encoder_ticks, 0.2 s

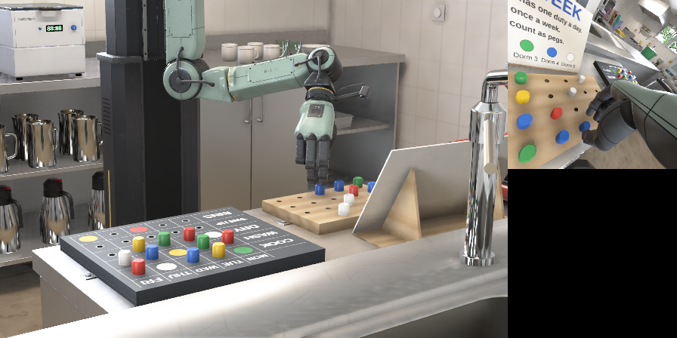R joints -39 -6 110 -38 -101 81, 433 130 44, 0 0 -100, 64 -77 0, 30, tips 19 32 148, 31 80 149, 8 81 150, -13 48 79. Torso joints 784. Camera 1855 -1032 511, -80 55 -24, 57 82 1
1601,1977,3305,1619,901,2970,30,19,32,148,31,80,149,8,81,150,-13,48,79,784

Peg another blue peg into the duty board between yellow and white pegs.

1601,1975,3278,1623,924,2987,27,19,34,148,31,79,149,8,78,150,-13,48,79,784
